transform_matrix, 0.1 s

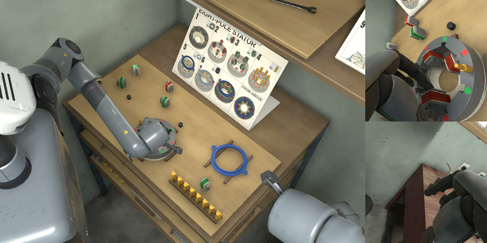R 555 -243 494, 0 0 -100, 100 0 0, 71, tips 17 -13 122, 29 105 124, 6 44 75, -13 40 67. L 339 312 83, -35 11 -93, -44 -90 6, 16, tips 17 -23 124, 25 -66 125, 6 -45 63, -14 -43 56. Base. Camera 240 -393 1200, 17 55 -82, 95 -31 -1
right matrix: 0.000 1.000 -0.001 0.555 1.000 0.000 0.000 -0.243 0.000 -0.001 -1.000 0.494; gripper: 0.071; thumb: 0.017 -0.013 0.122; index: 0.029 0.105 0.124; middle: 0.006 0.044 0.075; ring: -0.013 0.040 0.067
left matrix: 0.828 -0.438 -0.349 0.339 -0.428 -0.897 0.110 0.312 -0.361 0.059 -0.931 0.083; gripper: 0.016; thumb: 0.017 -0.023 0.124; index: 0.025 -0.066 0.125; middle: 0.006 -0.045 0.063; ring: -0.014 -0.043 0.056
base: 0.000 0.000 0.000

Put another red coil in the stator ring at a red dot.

right index: 0.029 0.105 0.123; ring: -0.013 0.040 0.068
left matrix: 0.831 -0.439 -0.343 0.339 -0.426 -0.897 0.116 0.312 -0.358 0.050 -0.932 0.083; gripper: 0.001; thumb: 0.020 -0.042 0.119; index: 0.024 -0.048 0.119; ring: -0.013 -0.043 0.056
